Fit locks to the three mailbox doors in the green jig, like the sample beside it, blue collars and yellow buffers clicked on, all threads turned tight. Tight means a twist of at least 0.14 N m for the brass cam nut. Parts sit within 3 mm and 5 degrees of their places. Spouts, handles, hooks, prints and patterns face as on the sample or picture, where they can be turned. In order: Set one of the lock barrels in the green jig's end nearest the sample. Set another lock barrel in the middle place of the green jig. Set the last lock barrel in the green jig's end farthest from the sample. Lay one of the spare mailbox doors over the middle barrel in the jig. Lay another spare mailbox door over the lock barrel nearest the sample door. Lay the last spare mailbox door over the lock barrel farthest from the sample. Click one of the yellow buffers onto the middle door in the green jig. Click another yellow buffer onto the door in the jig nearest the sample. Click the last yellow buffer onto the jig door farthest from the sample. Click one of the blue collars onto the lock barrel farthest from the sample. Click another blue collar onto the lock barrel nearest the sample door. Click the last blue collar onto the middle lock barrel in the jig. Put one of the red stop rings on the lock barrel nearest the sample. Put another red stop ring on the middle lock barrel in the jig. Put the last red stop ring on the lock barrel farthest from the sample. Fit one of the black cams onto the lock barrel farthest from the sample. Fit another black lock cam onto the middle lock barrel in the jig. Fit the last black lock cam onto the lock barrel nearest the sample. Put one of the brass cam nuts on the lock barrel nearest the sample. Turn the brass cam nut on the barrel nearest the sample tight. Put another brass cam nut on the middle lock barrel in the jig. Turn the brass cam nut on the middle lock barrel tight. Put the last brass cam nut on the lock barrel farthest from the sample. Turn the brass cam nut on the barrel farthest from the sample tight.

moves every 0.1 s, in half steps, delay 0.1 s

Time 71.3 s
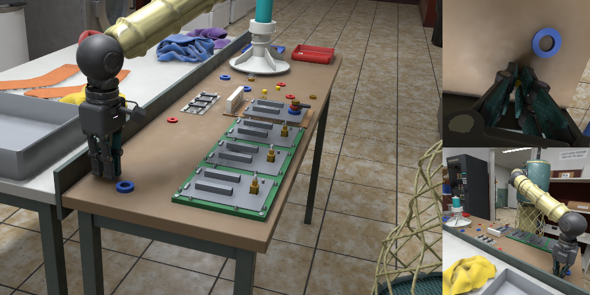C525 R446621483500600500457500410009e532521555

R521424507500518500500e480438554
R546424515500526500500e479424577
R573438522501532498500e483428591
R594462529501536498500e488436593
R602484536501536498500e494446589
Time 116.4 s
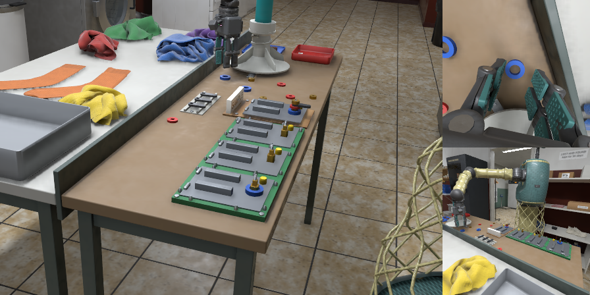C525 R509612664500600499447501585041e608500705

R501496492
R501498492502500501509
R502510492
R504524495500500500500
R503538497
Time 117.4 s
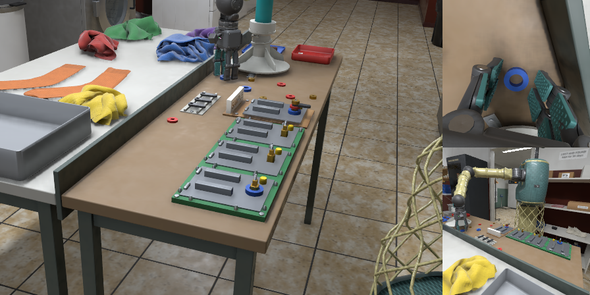C525 R509622663500600500447500585050e602499702

hold
R499500497
R499500497500500500460
R500502500500500500460
R504502501500500500460
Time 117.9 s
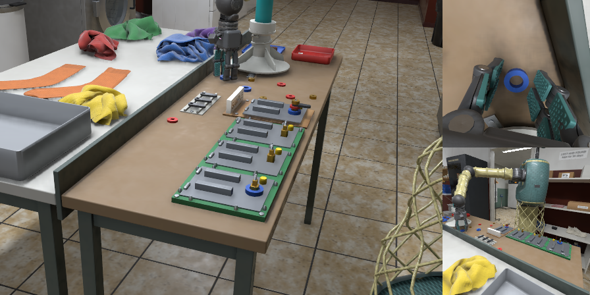C525 R508622663500600500447500585040e602499702

R502502501500500500466
R502500501
R500488500
R501472498
R504446489
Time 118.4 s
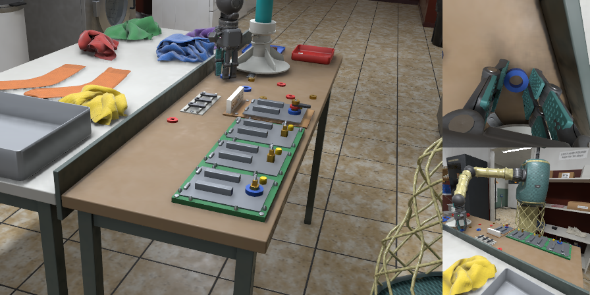C525 R509620663500600500447500585033e603499703

R508426475
R516428451
R524444421
R528468402
R531486392
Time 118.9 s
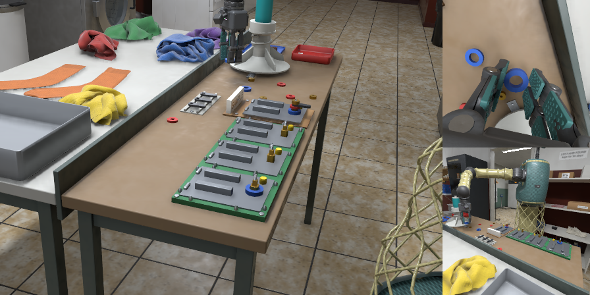C525 R512604650499600500447499585033e609500705

R534498391
R534500391
R534500391e452488478
R531500392e449490475
R531502394e445488469
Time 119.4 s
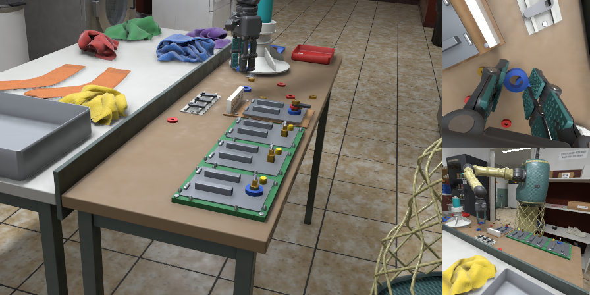C525 R521603621499600501447499585033e597495700

R531502394e442486466
R532502397
R531502401
R529504404
R531502401
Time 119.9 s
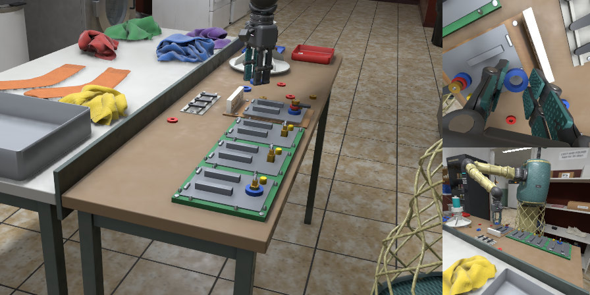C525 R529603592499600501447499585033e579491688

R531498394e427492434
R531496392e428494430
R533498393e429498422
R532500397498500499500e431496416
R529502400e435498416
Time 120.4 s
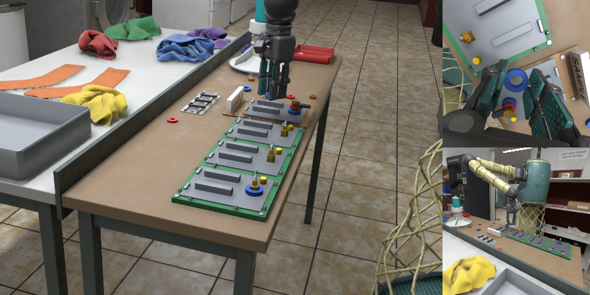C525 R538604563499600501447499585033e558488668

R526502408e443500418
R525508424e455510431
R518510439
R512514464
R506514483
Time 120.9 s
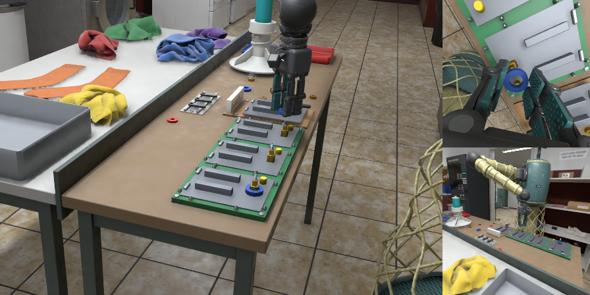C525 R544606542500600500447500585033e543489647

R502508494
R501502498
hold
hold
R500508500
R500518500
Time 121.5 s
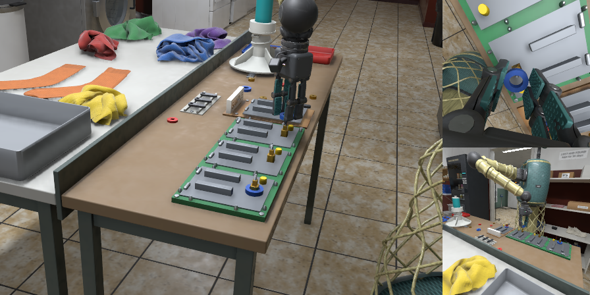C525 R544607540500600500447500585033e542490644

R498528499
R498532499
R500528500e497522495
R500520500
R502518501
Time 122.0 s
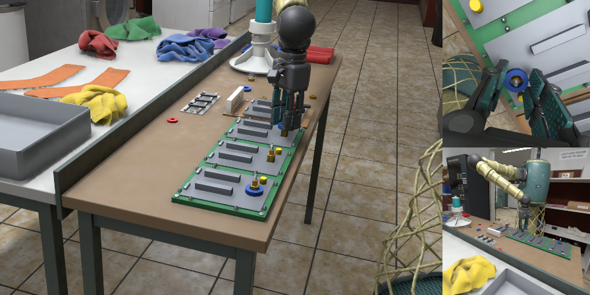C525 R544614540500600500447500585033e541494642

R503518499
R501516498
R500510500
R500506500
hold
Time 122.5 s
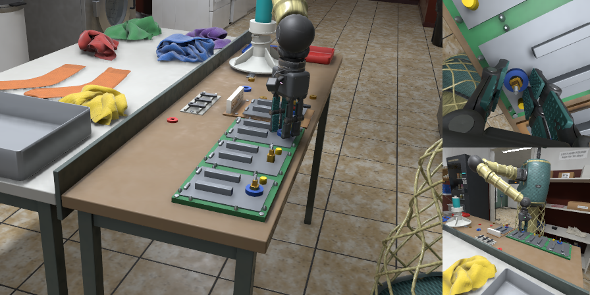C525 R544619540500600500447500585033e540496641

hold
hold
R500508500
R500514500
R500516500
R500518500
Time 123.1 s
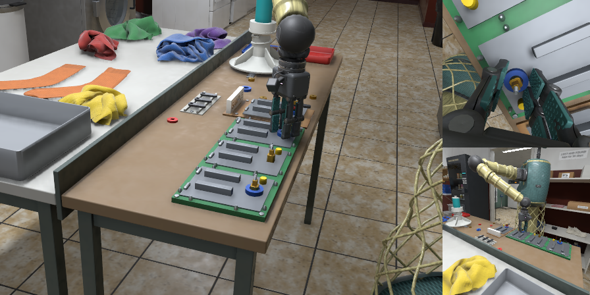C525 R544619540499600500447500585033e540496641

hold
R500516500
R501508498
R501502498
R501496498
R501492498
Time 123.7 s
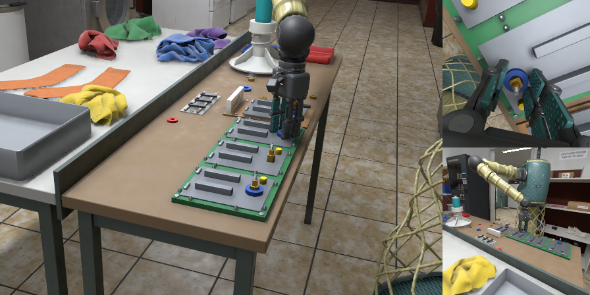C525 R544619540500600500447500585033e540496641

hold
R502496501
hold
hold
R500500500
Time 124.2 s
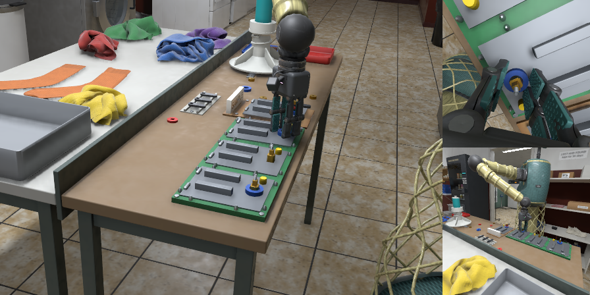C525 R544618540500600500447500585033e540496641

R500504500
R501504498
hold
hold
hold
R500500500500500500510
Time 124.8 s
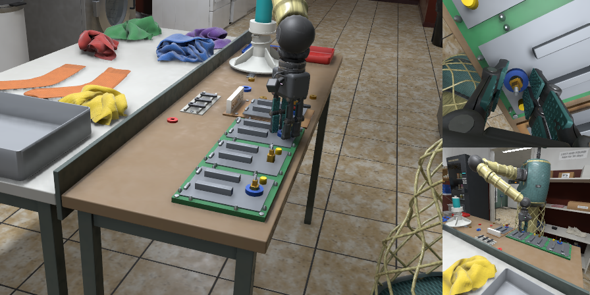C525 R544619540500600500447500585033e540496641

R500500500500500500507e501506504
hold
hold
R501492498
R501482498
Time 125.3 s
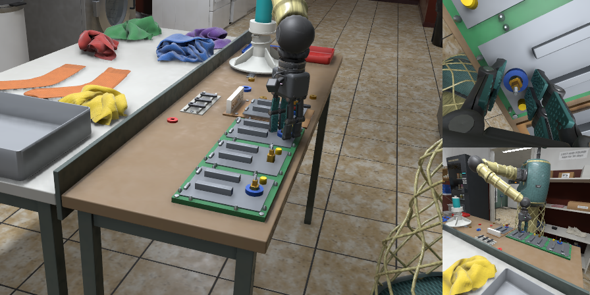C525 R544619541500600500447500585040e540497641

R500464506
R498444518e518470533
R491442541e532468557
R485462571e547478576
R481482591e557486588
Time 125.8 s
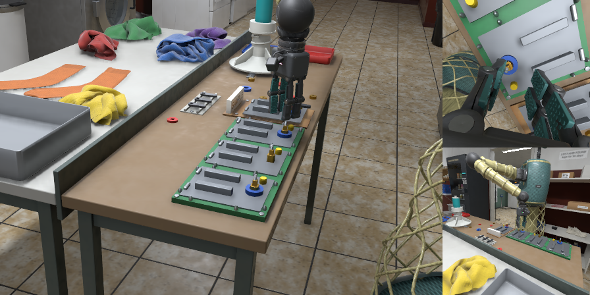C525 R543607547499600500447500585040e544490649

R479494596e564496593
R480498599e568500588
R480498599e571506580
R482500599e575508579
R480500599e575506573
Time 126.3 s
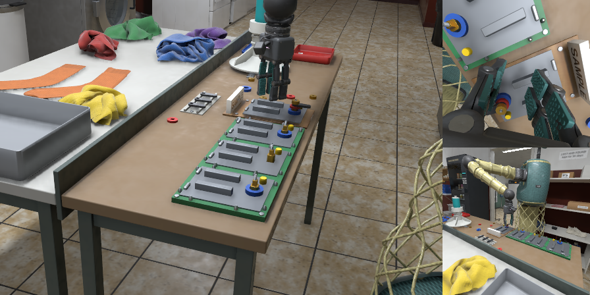C525 R537606574500600499447500585040e563489673

R480500601e577510567
R480500599e577514561
R481500597e579518560
R478498598e576520550
R480500599e575520546
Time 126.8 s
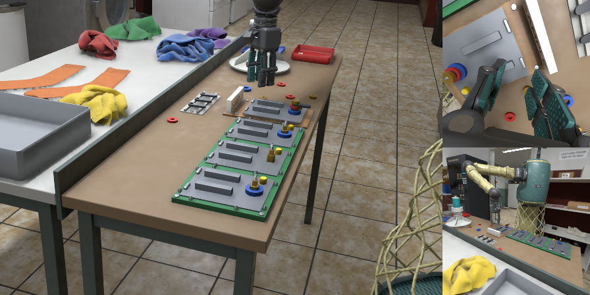C525 R532606602500600499447501585040e585493692

R480500599
R481502595
R482506587
R485512573
R486518556
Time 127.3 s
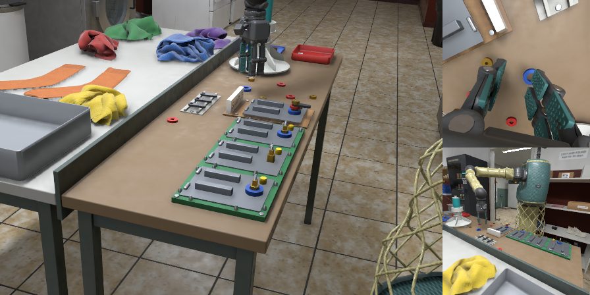C525 R527607628500600499447501585040e604498703

R492520537
R497518516
R499512504
hold
hold
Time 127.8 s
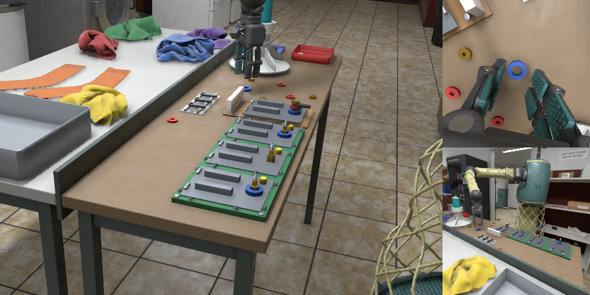C525 R525612636500600500447500585040e607500704

hold
hold
R501512498500500500509
R500526500
R500540500
R500546500
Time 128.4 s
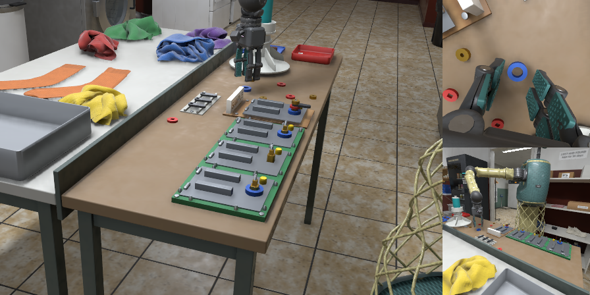C525 R525614635500600500447500585050e605499704

R500536500
R502522501
R502510501
hold
hold
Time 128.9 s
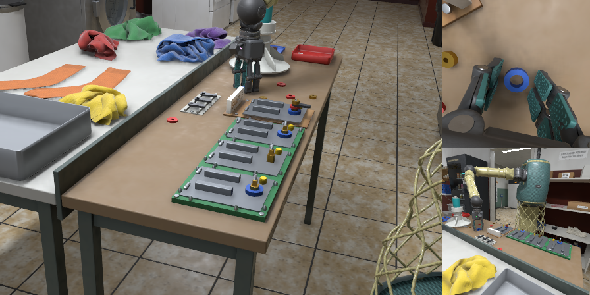C525 R525623636500600500447500585049e600499701

R499498497500500500460
R499498497500500500460
R501498498500500500460
R502498501500500500466
R502498501
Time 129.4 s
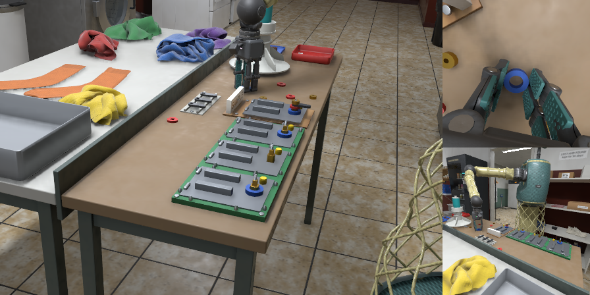C525 R525623636500600500447500585033e600499701

R500486500
R501472496
R501448490
R502428480
R503428453
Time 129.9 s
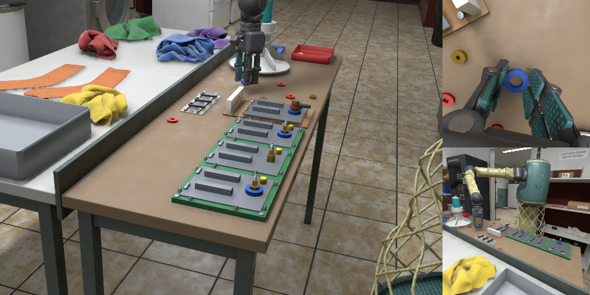C525 R525614634500600499447500585033e604499703

R505442426
R505464407
R506484397e426476463
R508496393e418480454
R509498396500500500500
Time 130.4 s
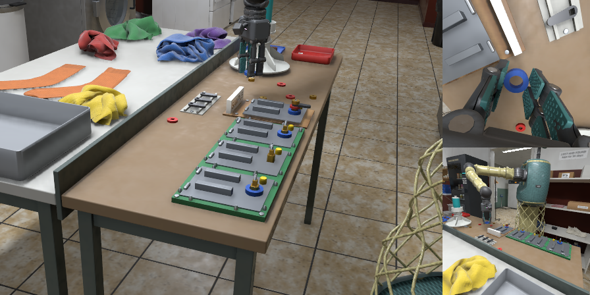C525 R526604612500600500447500585033e595495699

R507498395
R507500395
R508500393e419486433
R507498395
R507500395
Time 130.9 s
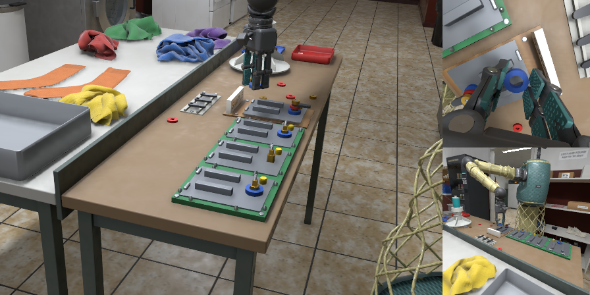C525 R528604583500600501447499585033e571489682

R506500397e426488419
R507500395e431496416
R507498395e436498418
R509498396e440502413
R507498395e445500412
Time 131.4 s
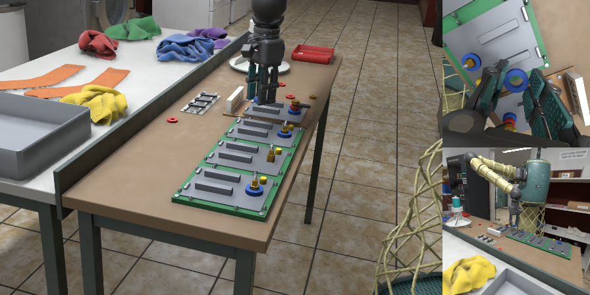C525 R529603554500600501447499585033e551486658

R508500398e450504410
R506498399e454500409
R506500397e457502406
R506500397e462504405
R507502401e467506407
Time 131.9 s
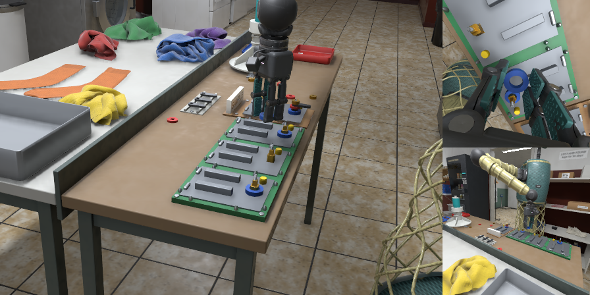C525 R531604526500600501447500585033e537487632

R507504410e474510418
R507510427e481516429
R504510442e486512445
R501512465
R501512484
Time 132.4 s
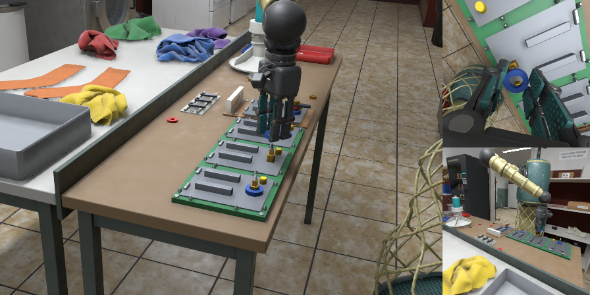C525 R532606505500600500447500585033e530490610

R502510494
hold
hold
hold
R499508502
R499518504
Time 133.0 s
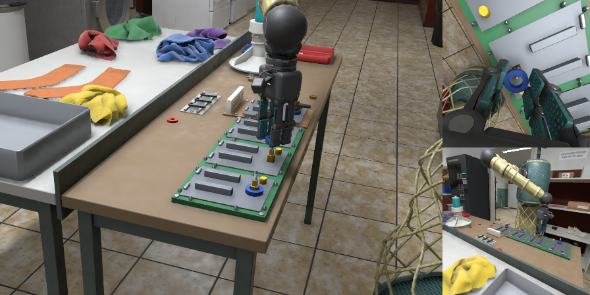C525 R533607504500600500447500585033e529491608

R499528502
R500532500
R501528498e499522497
R501522498
R500518500
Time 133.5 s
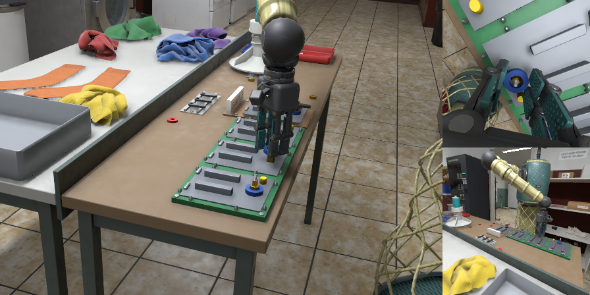C525 R532614504500600500447500585033e529495606

R500516500
R503514499
R503512499
hold
hold
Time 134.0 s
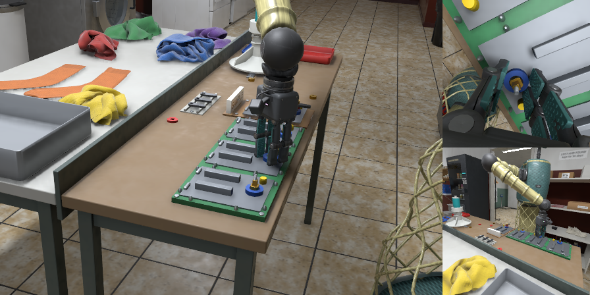C525 R532619504500600500447500585033e529497605

hold
R500508500
R500514500
R500516500
R500518500
R500520500
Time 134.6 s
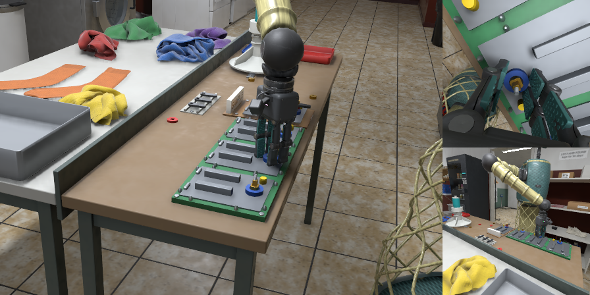C525 R532619504500600500447500585033e529497605

R502518501
R502512501e501512504
R502504501
R500498500
R500496500
R502494501
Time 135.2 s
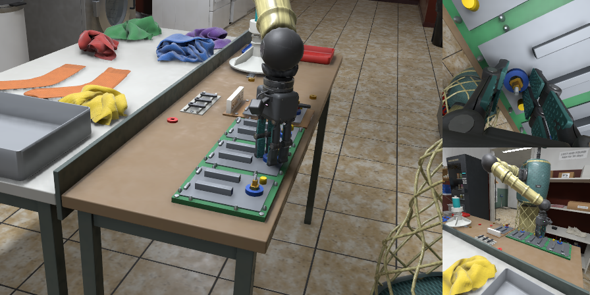C525 R532619504500600500447500585033e529498605

R502496501
hold
hold
R501504498
R501508498
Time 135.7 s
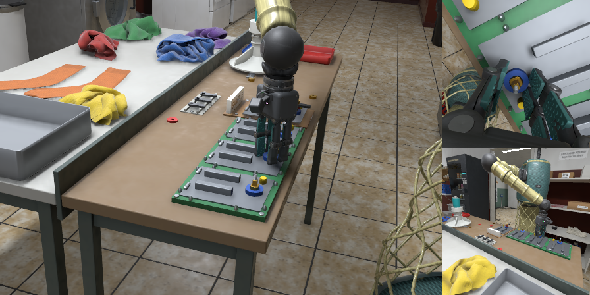C525 R532618504500600500447500585033e529497606

hold
hold
R500502500500500500510
R500502500500500500508
hold
hold
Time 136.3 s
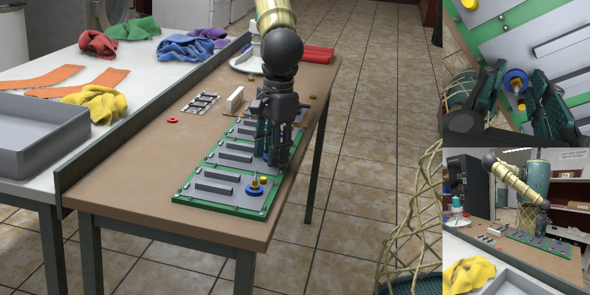C525 R532619504500600500447500585041e529498605

hold
R500492500
R500486500
R500486500
R502488501
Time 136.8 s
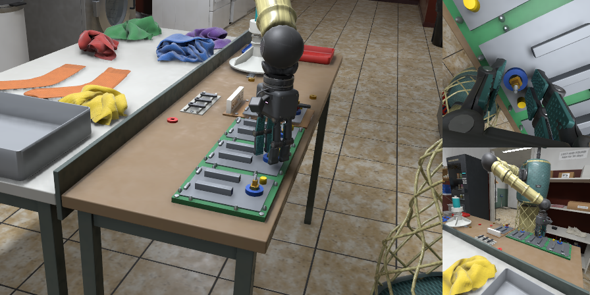C525 R532617504500600500447500585041e529496606

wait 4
R501500498500500500479
hold
hold
R500498500
hold
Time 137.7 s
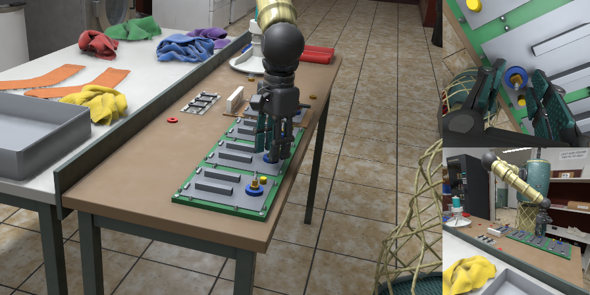C525 R532616504500600500447500585041e529495606

hold
hold
hold
hold
R500504500e499510502
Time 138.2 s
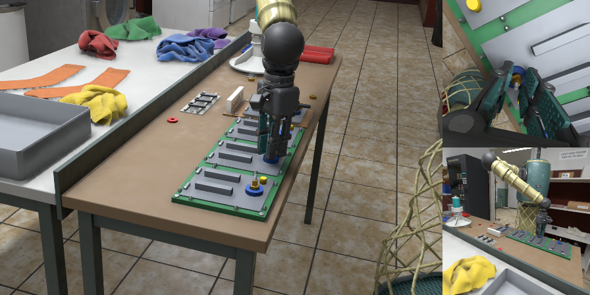C525 R532616504500600500447500585020e529495606

R500510500
R500512500
R501512498
R501520498
R503528499
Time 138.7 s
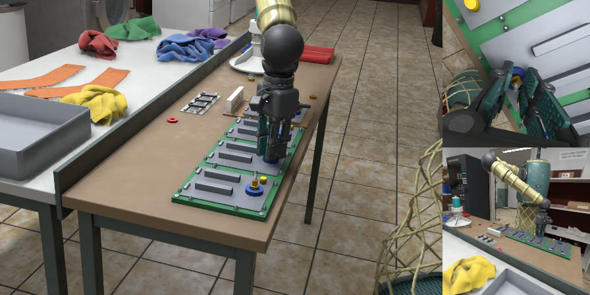C525 R532617504500600500447500585020e529497606

R503530499
R501532498
hold
R501530498
R501520498
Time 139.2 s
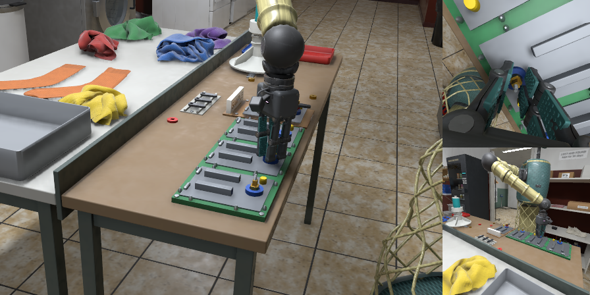C525 R532617504499600500447500585021e529497605

R501510498e500506500
R501500498e499502504
R501492498e500500506
R503490499e501496503
R502494501
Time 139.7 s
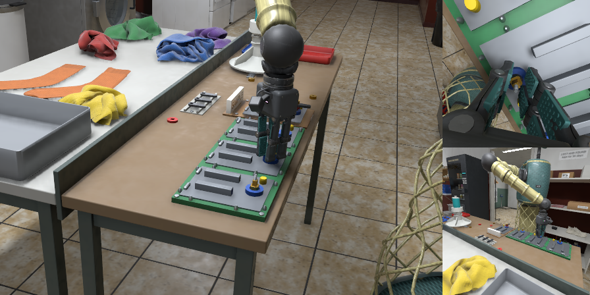C525 R532617504500600500447500585020e529497606

hold
hold
hold
hold
R500500500500500500521
hold
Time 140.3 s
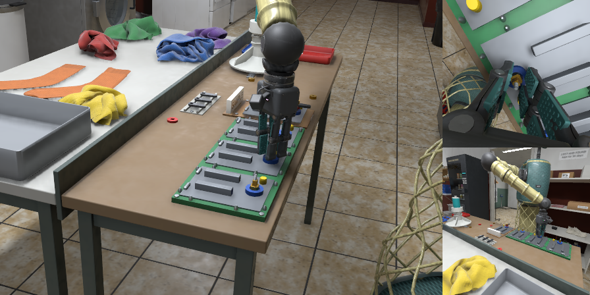C525 R532616504500600500447500585020e529496606

hold
hold
R501502498
R501508498
R500514500
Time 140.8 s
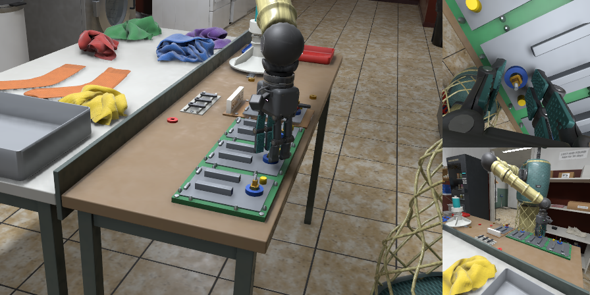C525 R532617504500600500447500585041e529496606

R500514500
R502510501
hold
R503502499
hold
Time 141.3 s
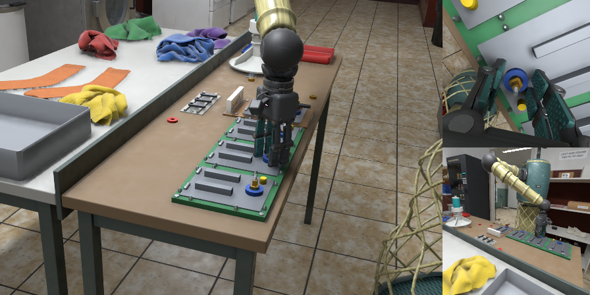C525 R532619504500600500447500585041e529497605

R500500500
R500500500500500500460
hold
hold
hold
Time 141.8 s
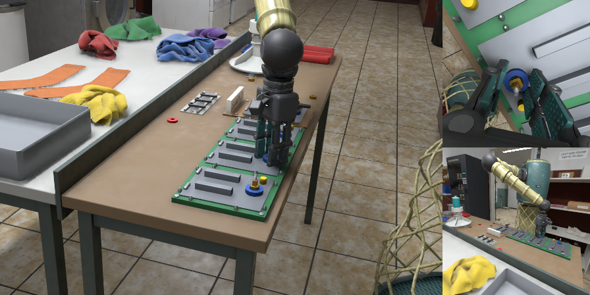C525 R532619504500600500447500585033e529498605

R500498500
R500494500
hold
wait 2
R501500498
R501504498
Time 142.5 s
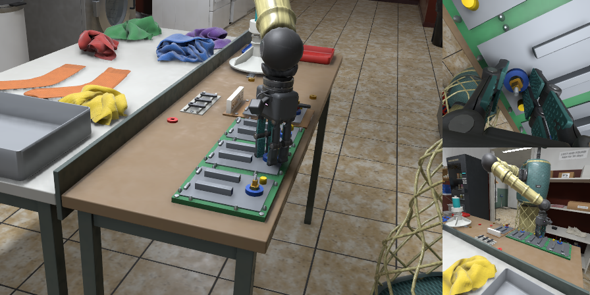C525 R532619504500600500447500585033e529497605

R500504500
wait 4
R500502500
hold
hold
R501502498500500500510
R501502498500500500508
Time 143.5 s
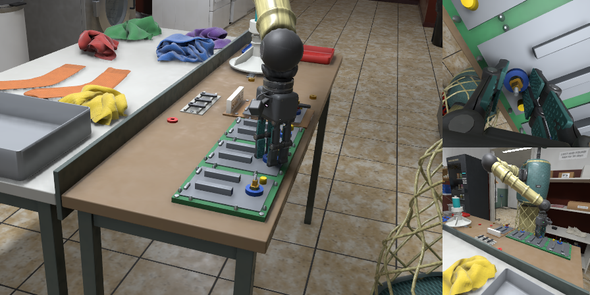C525 R532619504500600500447500585033e529497605

hold
hold
R500492500e501500504
R500480500e501494509
R502460507
